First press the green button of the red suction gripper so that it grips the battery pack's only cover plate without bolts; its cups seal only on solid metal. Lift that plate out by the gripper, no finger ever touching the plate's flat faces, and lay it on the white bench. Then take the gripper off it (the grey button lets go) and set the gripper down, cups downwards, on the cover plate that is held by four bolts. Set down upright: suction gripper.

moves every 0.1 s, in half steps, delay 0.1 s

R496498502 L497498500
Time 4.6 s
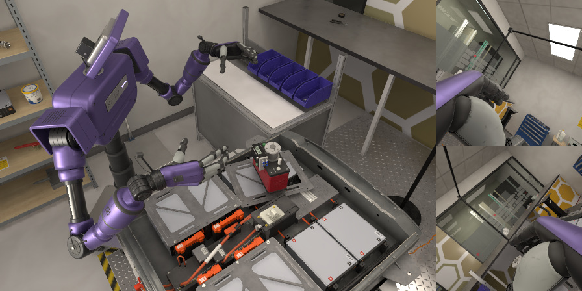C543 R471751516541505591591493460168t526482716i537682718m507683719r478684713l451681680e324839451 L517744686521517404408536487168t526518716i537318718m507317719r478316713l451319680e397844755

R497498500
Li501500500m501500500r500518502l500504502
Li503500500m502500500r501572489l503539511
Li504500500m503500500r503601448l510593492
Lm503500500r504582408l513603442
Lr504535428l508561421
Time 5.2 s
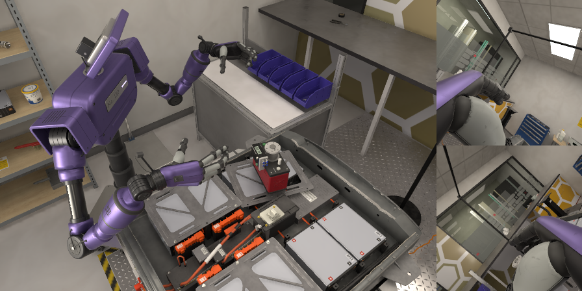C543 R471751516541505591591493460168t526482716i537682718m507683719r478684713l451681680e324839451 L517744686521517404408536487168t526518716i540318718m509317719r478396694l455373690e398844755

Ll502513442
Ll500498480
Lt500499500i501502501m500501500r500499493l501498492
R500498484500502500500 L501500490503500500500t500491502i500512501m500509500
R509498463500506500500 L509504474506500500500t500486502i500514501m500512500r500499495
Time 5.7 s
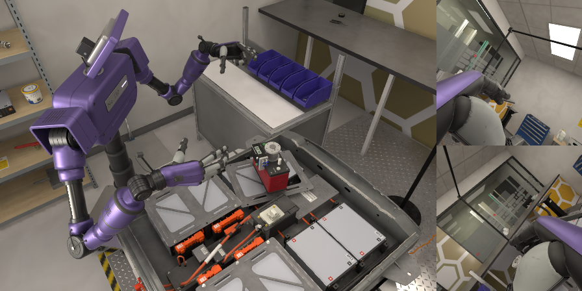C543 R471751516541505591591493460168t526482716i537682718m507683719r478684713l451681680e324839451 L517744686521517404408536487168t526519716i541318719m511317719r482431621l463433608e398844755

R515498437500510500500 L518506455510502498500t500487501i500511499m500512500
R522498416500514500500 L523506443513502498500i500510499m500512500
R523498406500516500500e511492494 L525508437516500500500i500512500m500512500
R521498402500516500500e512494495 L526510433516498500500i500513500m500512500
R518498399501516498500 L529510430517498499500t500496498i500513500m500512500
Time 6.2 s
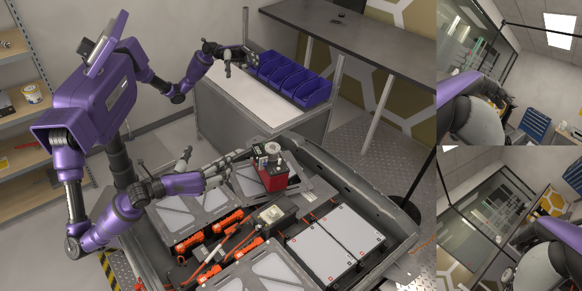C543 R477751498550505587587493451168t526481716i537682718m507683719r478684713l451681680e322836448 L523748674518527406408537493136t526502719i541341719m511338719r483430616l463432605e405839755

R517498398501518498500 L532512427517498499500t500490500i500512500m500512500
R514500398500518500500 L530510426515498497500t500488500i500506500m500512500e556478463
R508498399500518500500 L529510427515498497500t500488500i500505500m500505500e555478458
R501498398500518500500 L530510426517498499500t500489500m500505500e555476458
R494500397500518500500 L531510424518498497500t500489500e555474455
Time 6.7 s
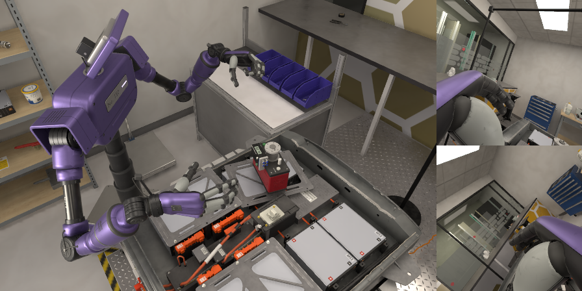C543 R482751469561505579579492439168t526481716i537682718m507683719r478684713l451681680e319834445 L532753654517542411408538500107t526490718i541356719m511356719r483430616l463432605e418832750

R487498396500520500500 L530510426517498496500t500498500i500503500m500503500r500500499l500500499
R480496398501518498500e498498496 L530510426515498497500t500490500i500506500m500507499r500499496l500499496
R470498400500518500500e496498499 L530510426515498497500t500498500i500501500m500501500r500499500l501500500
R465500403502518501500e490498496 L531510424517498496500t500489499i500502500m500503499r500499498l501500498
R458498405501518498500e487496497 L529510424517498496500t500501500i500496500m500496500r500500502l500500502
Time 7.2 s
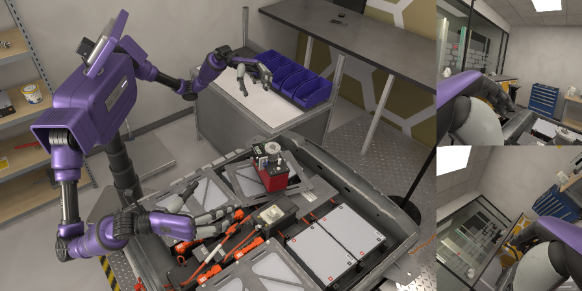C543 R479751440573505568568492427168t526481716i537682718m507683719r478684713l451681680e313832443 L541758633516557419408538508088t526477718i541362719m511362719r483429614l463431602e433823740

R450500409500516500500e484498497 L529510424515498497500
R444498412500516500500e483498498 L531508424515498497500m500497501
R437498417500516500500e480500501 L530510423517498496500t500502500
R433498421500514500500e479500503 L529510424515496495500
R429498423500514500500e480500501 L529512424515498495500
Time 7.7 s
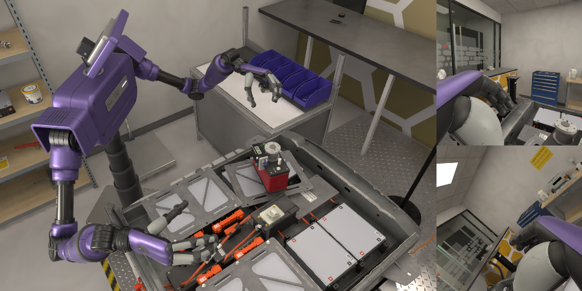C543 R466751414584505555555493417168t526481716i537682718m507683719r478684713l451681680e303833444 L550762612515570430408536517093t526477718i541359719m511358719r483429616l462431604e445813727

R429498423500514500500 L530512426514498496500
R427498426498514499500 L530510426514498496500
R427496431500514497500 L526508430514498496500
R429498436501512498500 L522506437512498495500
R440498448500510500500 L520506449510496495500
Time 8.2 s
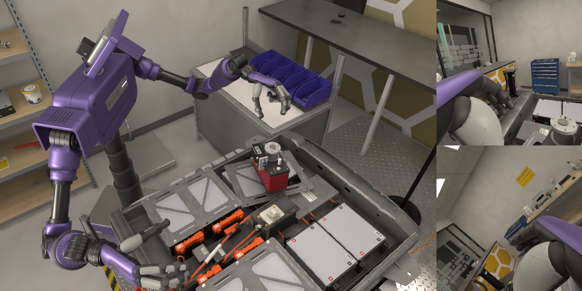C543 R449751394590505543543492410168t526481716i537682718m507683719r478684713l451681680e293835447 L558767594514579440409534523093t526478718i541358719m511358719r483429616l462431604e454802711

R455498461500508500500 L515506458507496495500
R473498476 L508502475504496495500
R488498492 L501498490
Re521500494 L497496500
hold
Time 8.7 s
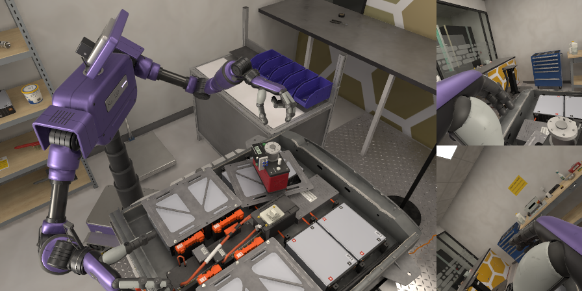C543 R437751382593505536536493407168t526481716i537682718m507683719r478684713l451681680e288835448 L563769583516584448409533525093t526478718i541358719m511358719r483429616l462431604e457796703

hold
hold
R494498500
R494496500 L496494502
R494496500
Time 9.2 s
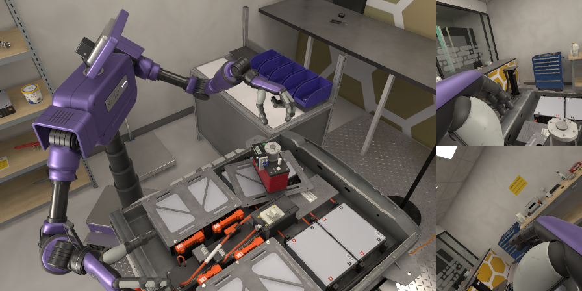C543 R437751382593505536536493407168t526481716i537682718m507683719r478684713l451681680e289836449 L563769583517583447409534525093t526478718i541358719m511358719r483429616l462431604e457797703

hold
hold
L497498500
L497500497
L493510483e504490501
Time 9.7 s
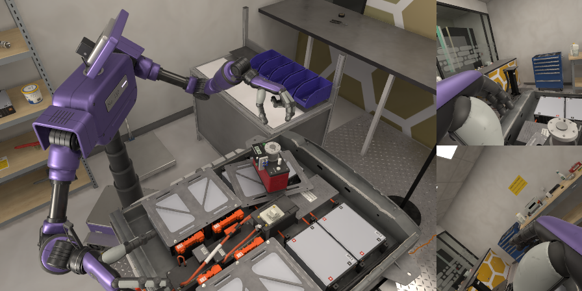C543 R436751382593505536536493407168t526481716i537682718m507683719r478684713l451681680e289836449 L563769583517583447409534524093t526478718i541358719m511358719r483429616l462431604e457797703

L491526468e505488507
L491540455498502499500e499502489
R497500500 L489550445498502499500e497506485
L486556446e499502492
L488552455e496510486
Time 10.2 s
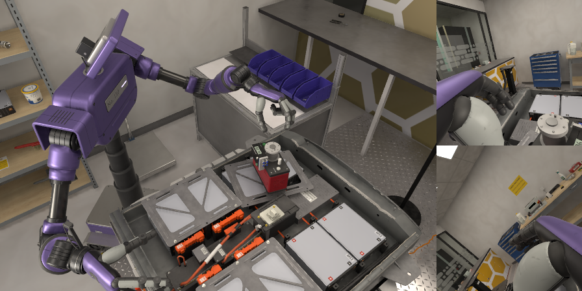C543 R436751382593505535536493407168t526481716i537682718m507683719r478684713l451681680e289836449 L561778574516583447409533526093t526478718i541358719m511358719r483429616l462431604e457796704

L491546477
L494544492
L496536499
L497530500
L497518500
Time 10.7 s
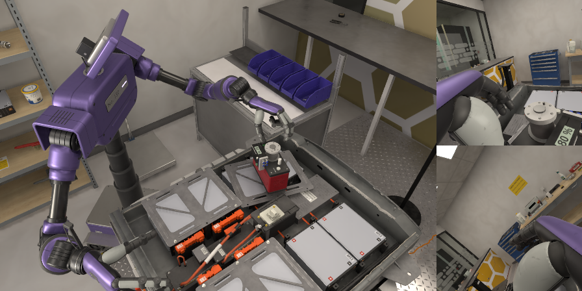C543 R436751382593505536536493407168t526481716i537682718m507683719r478684713l451681680e289836449 L560791568517583447409534525092t527476718i541358719m511358719r483429616l462431604e455801704

Lt498503500
Lt497505500
hold
L500508497500500497500t497499501i500504501m500504500
L506488500500502497500t497497501i500511501m500511500
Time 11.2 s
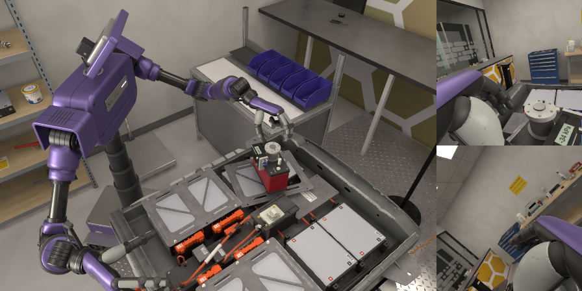C543 R436751382593505536536493407168t526481716i537682718m507683719r478684713l451681680e289836449 L560791568515583447409533526089t529474717i541358719m511358719r483429616l462431604e455801704

L511470502500504500500i500511500
L514468499502512507500t499496500m500505500
L514480493505522515500t500496500m500502500
L515494486506526518500t500496500
L516502485506526518500t500498500i500501500m500502500r500500499
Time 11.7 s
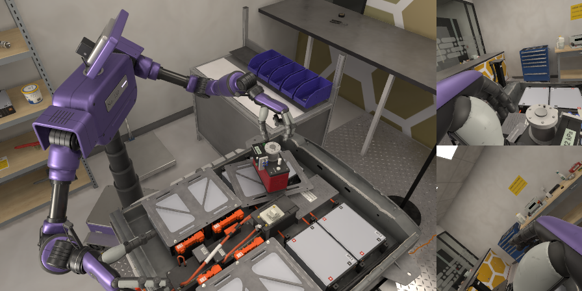C543 R436750382593505535536493407168t526481716i537682718m507683719r478684713l451681680e289836449 L562787567503586449410525536074t526469718i541370720m511369719r483429616l462431604e460791701

L513504485506524518500t500498500i501500500m501500500r500501500
L510500485504520517500r500501500
L506502487502516513500i500499500m500499500r500500501
L502504486502510510500
L499504486501508508500
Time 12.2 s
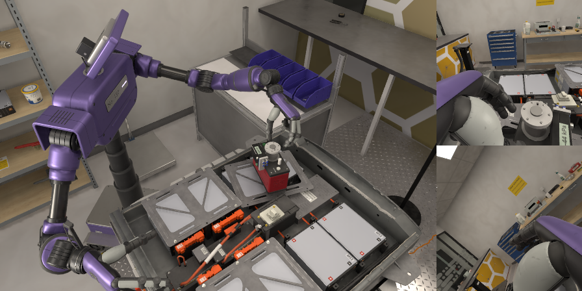C543 R436751382594505535535493407168t526481716i537682718m507683719r478684713l451681680e289836449 L565790563473586457420505560070t526467718i542370720m511370719r483430616l462431604e465770685

L489504482496506510500
L474510472490502512500
L466514466484498512500r500500499e492494472
L465512467482498511500e494502482
L470502477482496511500
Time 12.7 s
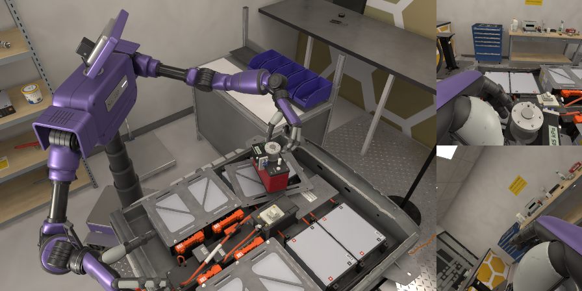C543 R436751382593505535536493407168t526481716i537682718m507683719r478684713l451681680e289836449 L560792556458578454425499567071t526466718i541370720m511369719r483430616l462431604e464762675

L473500479484496512500
L478498483488498508500
L485496493493500505500
L490494499t502502500i500501500
Lt503503500
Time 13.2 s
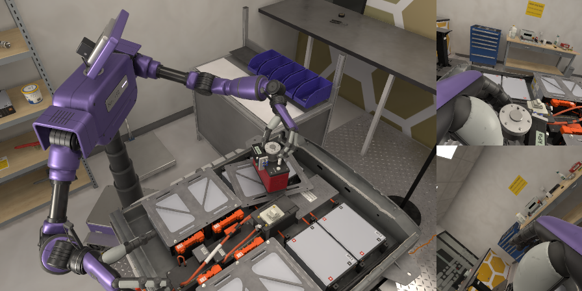C543 R437751382593505536536493407168t526481716i537682718m507683719r478684713l451681680e289836449 L556793550452569445424500566069t524464718i541369720m511369719r483430615l462431604e463769676

Lt504504500
Lt503496500m500505500
hold
L492494501m500505500e501456472
Lt501497501m500500499e502454473
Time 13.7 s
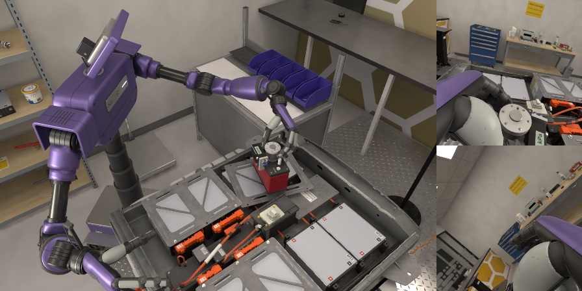C543 R436751382593505536536493407168t526481716i537682718m507683719r478684713l451681680e289836449 L555793550452568445425500566064t525461717i541369720m511373720r483430615l462431604e463769676

L495494503
Lt501497500
Lt500495500
Lt501496499i500502500m500501500
Lt501486497i500508499m500506499r500499496l501500497
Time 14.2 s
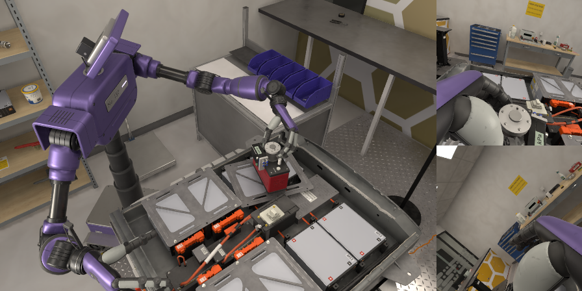C543 R436751382593505536536493407168t526481716i537682718m507683719r478684713l451681680e289836449 L555793550452568445424499566061t526458718i541370720m511372719r483430615l462431604e464768677

Lt502476494i499513498m500511497r500500495l501499496
L495488503t502473493i499514497m500512496r500500495l501499496
L496476507t502473493i499514498m499513497r500500495l501499496
L496462510r500499495l501499496
L495448515t503473493i499513498r500499495l501499496
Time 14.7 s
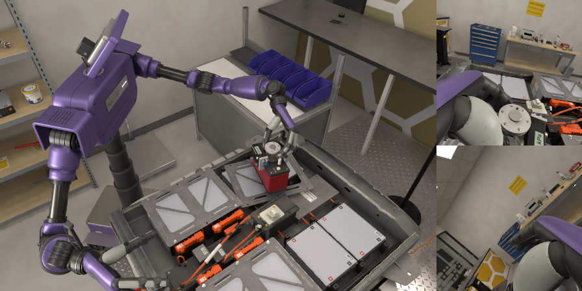C543 R437751382593505536536493407168t526481716i537682718m507683719r478684713l451681680e289836449 L555793549451568445424499565056t525456717i541373719m511374718r483430609l463430599e464768677

L497430519497498497500r499499495l500499496
L497408521495496496500r499499495l500499496
L496386517494496495500t508472493r499499495l500499496
L499362523495498496500r500498496l500499496
L497368521498500499500e509394471
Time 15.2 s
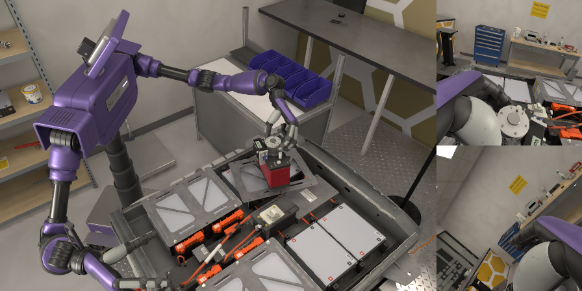C543 R437751382593505536536493407168t526481716i537682718m507683719r478684713l451681680e289836448 L556783553454568443422499562055t517455717i540374719m510372719r483428601l462428592e465767683

L493384518498500499500r499498498l500499498e509402471
L493408515r499497499
L495422515
L497438513
hold
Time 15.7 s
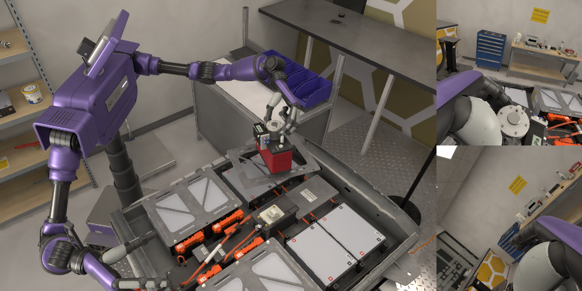C543 R437751382593505536536493407168t526481716i537682718m507683719r478684713l451681680e289836449 L556760556455569443421499561056t518455717i540374719m510373719r482425598l461426589e467754684

L495474506
hold
hold
hold
hold
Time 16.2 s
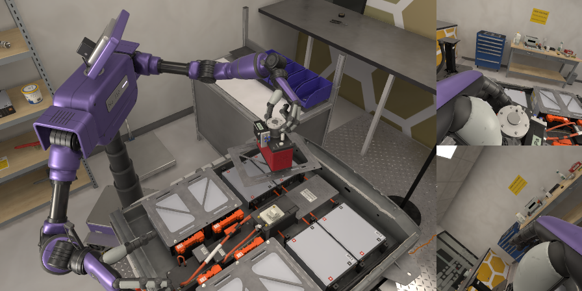C543 R437751382593505536536493407168t526481716i537682718m507683719r478684713l451681680e289836449 L556758556454568443421499562056t518455717i540374719m510373719r482425598l461427589e467752683

L492474509498498499500
L491474511
hold
hold
L495476506
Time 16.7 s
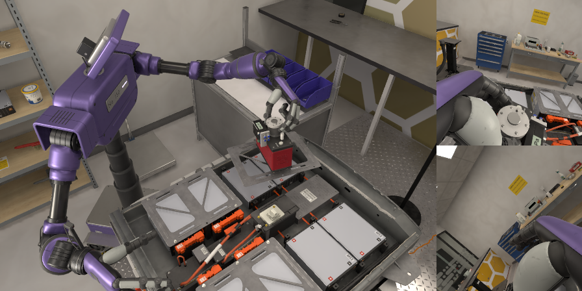C543 R437751382593505536536493407168t526481716i537682718m507683719r478684713l451681680e289836449 L555757557455568442421499561056t518455717i540374719m510373719r482425598l461427589e467754685

hold
hold
hold
hold
hold
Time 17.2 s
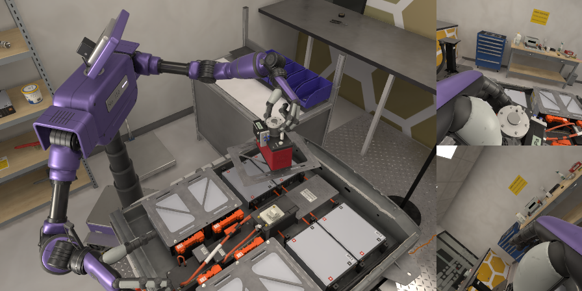C543 R437751382593505536536493407168t526481716i537682718m507683719r478684713l451681680e289836449 L555757556455568443421499561056t518455717i540374719m510373719r482425598l461427589e467753684

hold
L494478532498492499500
L490478560498484499500
L491478587497476500500
L490478600497474503500e500530582
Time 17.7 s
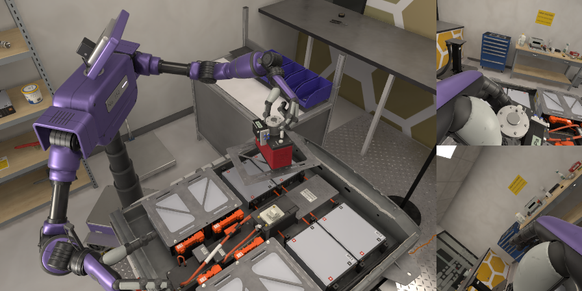C543 R437752382593505536536493407168t526481716i537682718m507683719r478684713l451681680e289836449 L555757561459569440417500556056t517455717i540374719m510372720r482425598l461427589e468759693

L491476608499474504500e496520584
L488476611500476506500e489524580
L487478613502476507500e485520575
L487480613501474508500e485512572
L490478613501474508500e482504569
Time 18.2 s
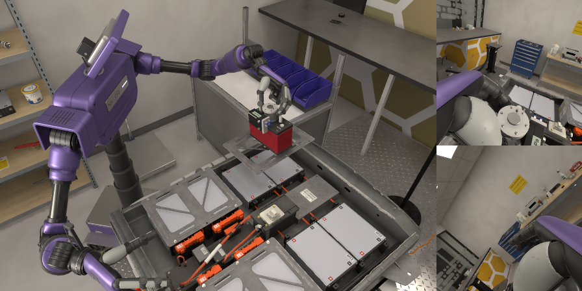C543 R437751382593505536536493407168t526481716i537682718m507683719r478684713l451681680e289836449 L553756585477568430405500531056t518455717i540374719m510373719r482425598l461427589e464774725

R492496501500502500500 L488480614502476507500e482500564
L487480613503476505500e482498561
L485482612505476507500e480494560
L487482610505476507500e480494554
L485480609503476505500e478494553
